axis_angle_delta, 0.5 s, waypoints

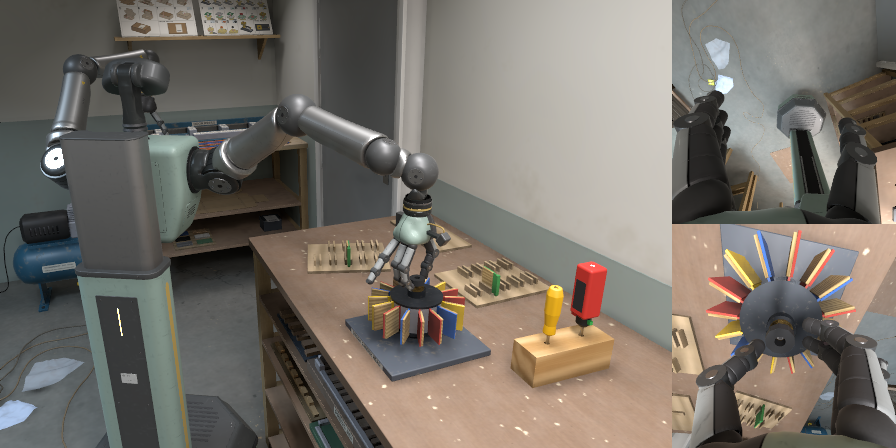R -287 -765 158, 1 1 -100, -68 73 0, 44, tips 0 -32 145, 23 29 146, 0 30 147, -23 103 129. L 605 235 277, 1 0 -100, 0 -100 0, 126, tips 0 76 145, 23 -74 147, 0 -74 147, -23 -74 147. Base. Camera -1366 -728 678, 93 11 -35, 12 -99 -1

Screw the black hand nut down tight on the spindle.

right position: 0.0 0.0 0.0; rotation: -0.02 0.04 -1.00 0.3; gripper: 2.6; thumb: 0.0 0.7 0.0; index: 0.0 -0.8 0.0; middle: 0.0 -1.0 0.0; ring: 0.0 0.0 0.0
left position: 0.0 0.0 0.0
base: 0.0 0.0 0.0
